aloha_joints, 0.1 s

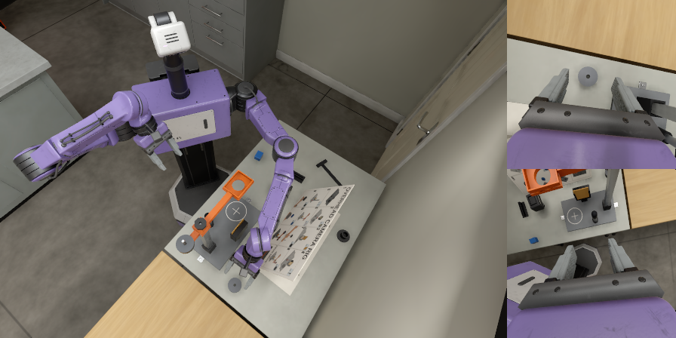R joints 120 51 117 132 77 118 18, 309 -96 384, 39 25 -89, 53 -85 0, 60. L joints 88 18 85 59 87 58 -34, 693 12 101, 32 -48 -82, -82 -57 1, 80. Torso joints 766. Base. Camera 812 -30 1166, -43 20 -88, 34 94 5
[1.530, 0.312, 1.481, 1.024, 1.519, 1.020, -0.601, 0.85, 2.094, 0.890, 2.046, 2.307, 1.337, 2.065, 0.314, 0.64, 0.766, 0.000, 0.000, 0.000]

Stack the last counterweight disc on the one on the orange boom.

[1.496, 0.270, 1.481, 0.951, 1.526, 1.002, -0.643, 0.85, 2.093, 0.889, 2.046, 2.307, 1.338, 2.064, 0.315, 0.64, 0.766, 0.000, 0.000, 0.000]
